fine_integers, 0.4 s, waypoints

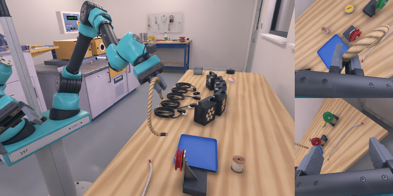R 564 -251 1087, 87 2 -49, -26 -84 -48, 94. L 770 119 1136, 73 -12 -68, -48 -79 -38, 10. Camera 1064 -360 1329, -55 74 -38, 81 58 -4
56395,-25125,108707,-23818,6934,-13855,9400,76992,11858,113566,-25777,9398,-11861,1038

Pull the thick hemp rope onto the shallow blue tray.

56397,-25123,108708,-23818,6935,-13855,9400,76987,11859,113574,-25780,9397,-11864,3
